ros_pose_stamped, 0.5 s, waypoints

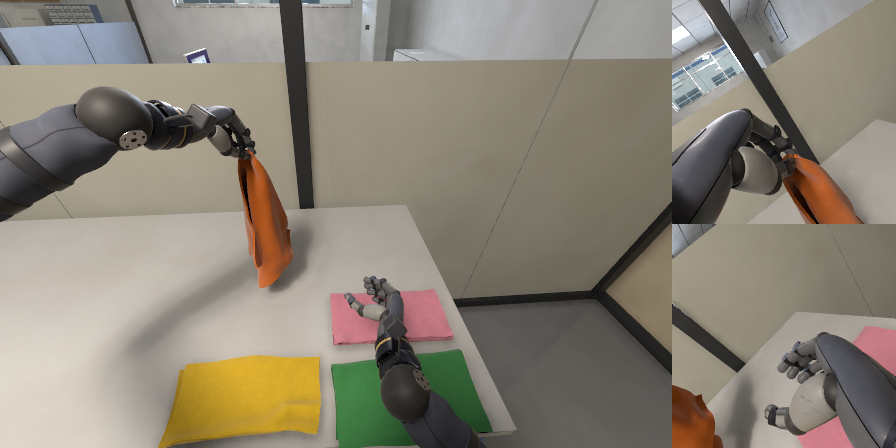R 513 -52 960, 72 65 -25, 67 -75 0, 42, tips 15 18 125, 21 75 125, 4 75 126, -12 76 121, -27 78 109. L 643 181 1215, 42 -28 -87, -86 19 -47, 0, tips 18 -45 122, 24 -58 126, 4 -54 124, -12 -50 122, -28 -52 110. Base. Head 0 38. Camera 137 0 1435, 79 0 -62, 0 -100 0
right_pose: {position: {x: 0.5130, y: -0.0515, z: 0.9599}, orientation: {x: -0.738, y: -0.281, z: -0.573, w: 0.220}}
right_gripper: {position: 0.0421}
right_thumb: {thumb_x: 0.0147, thumb_y: 0.0182, thumb_z: 0.1246}
right_index: {index_x: 0.0208, index_y: 0.0753, index_z: 0.1254}
right_middle: {middle_x: 0.0037, middle_y: 0.0753, middle_z: 0.1255}
right_ring: {ring_x: -0.0125, ring_y: 0.0756, ring_z: 0.1213}
right_little: {little_x: -0.0273, little_y: 0.0777, little_z: 0.1095}
left_pose: {position: {x: 0.6432, y: 0.1812, z: 1.2151}, orientation: {x: -0.589, y: 0.766, z: -0.245, w: 0.083}}
left_gripper: {position: 0.0000}
left_thumb: {thumb_x: 0.0182, thumb_y: -0.0452, thumb_z: 0.1216}
left_index: {index_x: 0.0243, index_y: -0.0580, index_z: 0.1263}
left_middle: {middle_x: 0.0042, middle_y: -0.0538, middle_z: 0.1240}
left_ring: {ring_x: -0.0125, ring_y: -0.0500, ring_z: 0.1215}
left_little: {little_x: -0.0276, little_y: -0.0521, little_z: 0.1096}
base: {forward: 0.0000, left: 0.0000, turn_left: 0.000}
head: {pan: 0.001, tilt: 0.662}

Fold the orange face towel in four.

right_pose: {position: {x: 0.5192, y: -0.0554, z: 0.9581}, orientation: {x: -0.729, y: -0.303, z: -0.566, w: 0.238}}
right_gripper: {position: 0.0420}
right_thumb: {thumb_x: 0.0147, thumb_y: 0.0179, thumb_z: 0.1246}
right_index: {index_x: 0.0208, index_y: 0.0752, index_z: 0.1254}
right_middle: {middle_x: 0.0036, middle_y: 0.0752, middle_z: 0.1256}
right_ring: {ring_x: -0.0125, ring_y: 0.0755, ring_z: 0.1213}
right_little: {little_x: -0.0273, little_y: 0.0776, little_z: 0.1095}
left_pose: {position: {x: 0.6434, y: 0.1773, z: 1.2241}, orientation: {x: -0.501, y: 0.832, z: -0.230, w: 0.059}}
left_thumb: {thumb_x: 0.0194, thumb_y: -0.0681, thumb_z: 0.1094}
left_index: {index_x: 0.0197, index_y: -0.0378, index_z: 0.1176}
left_middle: {middle_x: 0.0041, middle_y: -0.0487, middle_z: 0.1214}
left_ring: {ring_x: -0.0125, ring_y: -0.0509, ring_z: 0.1215}
left_little: {little_x: -0.0276, little_y: -0.0530, little_z: 0.1096}
head: {pan: 0.001, tilt: 0.665}
